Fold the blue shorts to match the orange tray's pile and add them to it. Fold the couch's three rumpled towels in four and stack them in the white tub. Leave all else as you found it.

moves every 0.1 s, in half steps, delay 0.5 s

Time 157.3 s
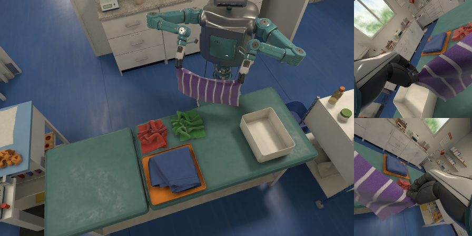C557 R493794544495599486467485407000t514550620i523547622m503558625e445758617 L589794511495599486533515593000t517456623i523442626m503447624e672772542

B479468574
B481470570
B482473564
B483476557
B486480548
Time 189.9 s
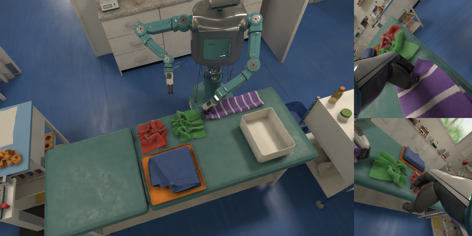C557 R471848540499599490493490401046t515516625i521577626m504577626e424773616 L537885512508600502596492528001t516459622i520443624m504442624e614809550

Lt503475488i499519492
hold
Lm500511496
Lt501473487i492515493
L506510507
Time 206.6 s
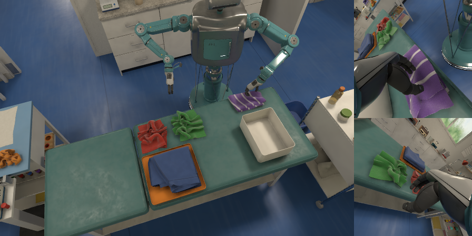C557 R471848540499599490493490401046t515516625i521577626m504577626e424773616 L619870541519598506594480527048t515485625i521421626m504422625e681805591

L445500477
L454500481
L464500483
L474510485
L482526490
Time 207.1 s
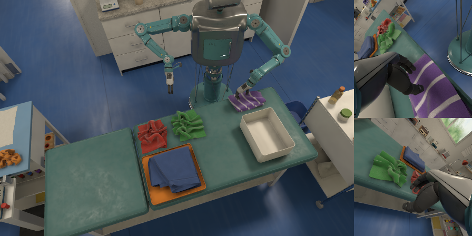C557 R471848540499599490493490401046t515516625i521577626m504577626e424773616 L600869534519598506594480527048t515485625i521421626m504422625e668815581

L490534494
L493530495
L496520498
hold
L500502500
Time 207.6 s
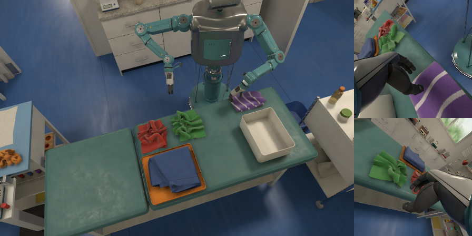C557 R471848540499599490493490401046t515516625i521577626m504577626e424773616 L590871529519598506594480527048t515485625i521421626m504422625e659819576

hold
hold
L500512500
L500524500
L500530500
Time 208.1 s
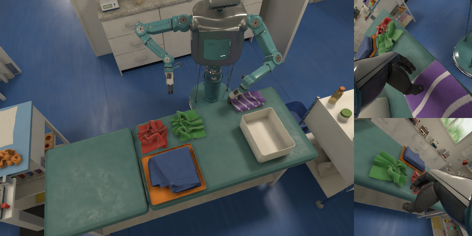C557 R471848540499599490493490401046t515516625i521577626m504577626e424773616 L589876529519598505594481527048t515485625i521421626m504422625e658820576

L498528499
L500518500501502498500
L500506500
hold
hold
L501502498
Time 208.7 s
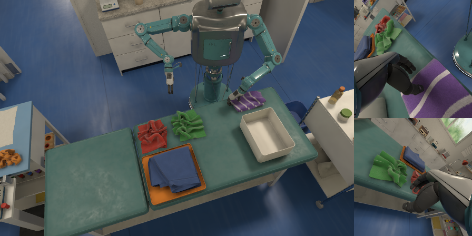C557 R471848540499599490493490401046t515516625i521577626m504577626e424773616 L589881529519598506594480527048t515485625i521421626m504422625e656822577

L501508498499498502500
L500512500
L500510500
L502508501
hold
Lt500497500i500502500
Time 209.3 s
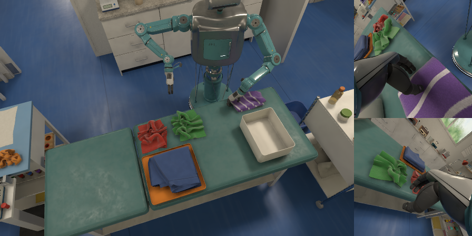C557 R471848540499599490493490401046t515516625i521577626m504577626e424773616 L589883528519598506594480527048t515485625i521421626m504422625e656822577

Lt500490499i500506499m500503500
Lt501483497i500511498m500505499
L502506501t501478496i499514498m500507499
L499504502501500498500t501479496i499511498m500507499
L499504502500500496500t501488498i500505500
L502506501500500494500t501488497i500505499m500505499
